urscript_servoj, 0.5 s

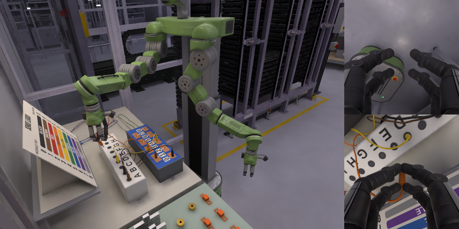R joints -25 69 10 25 48 -132 27, 652 77 1054, 0 0 -100, 68 73 0, 0, tips 18 -6 146, 18 5 146, -18 8 147, -18 -9 147. L joints 105 -31 57 47 155 86 -102, 4 490 669, 0 1 -100, 89 47 0, 24, tips 18 20 146, 18 -20 147, -18 -20 147, -18 20 147. Torso joints 738. Base. Camera 896 886 1586, -56 -67 -49, -74 67 -6
servoj([-0.4450, 1.1960, 0.1820, 0.4442, 0.8447, -2.3026, 0.4687]) # right
rq_move(255) # right
set_thumb([0.018, -0.006, 0.146]) # right
set_index([0.018, 0.005, 0.146]) # right
set_middle([-0.018, 0.008, 0.147]) # right
set_ring([-0.018, -0.009, 0.147]) # right
servoj([1.8327, -0.5461, 0.9994, 0.8197, 2.7069, 1.5035, -1.7872]) # left
rq_move(207) # left
set_thumb([0.018, 0.020, 0.146]) # left
set_index([0.018, -0.020, 0.147]) # left
set_middle([-0.018, -0.020, 0.147]) # left
set_ring([-0.018, 0.020, 0.147]) # left
set_torso([0.738])
set_base([0.000, 0.000, 0.0000])

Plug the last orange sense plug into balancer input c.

servoj([-0.5284, 1.0652, 0.1658, 0.6897, 0.6956, -2.2320, -0.1682]) # right
set_thumb([0.018, 0.004, 0.141]) # right
set_index([0.018, -0.009, 0.139]) # right
set_middle([-0.018, -0.006, 0.139]) # right
set_ring([-0.018, 0.008, 0.139]) # right
servoj([1.8325, -0.5474, 1.0000, 0.8208, 2.7069, 1.5037, -1.7870]) # left
rq_move(208) # left
set_ring([-0.018, 0.019, 0.147]) # left
